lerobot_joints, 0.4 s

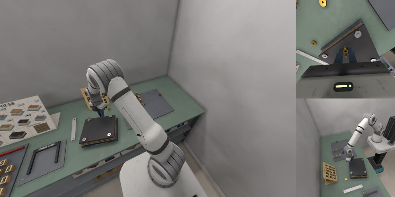R joints -24 43 93 10 49 -118, 571 262 993, -10 9 -99, -70 -72 1, 17. Torso joints 611. Base. Camera -3 116 1644, 64 -29 -71, -42 -91 0
{"j1.pos": -24.3, "j2.pos": 42.6, "j3.pos": 92.6, "j4.pos": 9.9, "j5.pos": 48.5, "j6.pos": -118.2, "grip.pos": 15, "t1.pos": 611.1, "forward.pos": 0.0, "left.pos": 0.0, "turn_left.pos": 0.0}

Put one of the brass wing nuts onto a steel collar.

{"j1.pos": -30.6, "j2.pos": 50.0, "j3.pos": 75.6, "j4.pos": 9.1, "j5.pos": 57.3, "j6.pos": -112.3, "grip.pos": 8, "t1.pos": 611.1, "forward.pos": -0.2, "left.pos": 0.0, "turn_left.pos": 0.0}
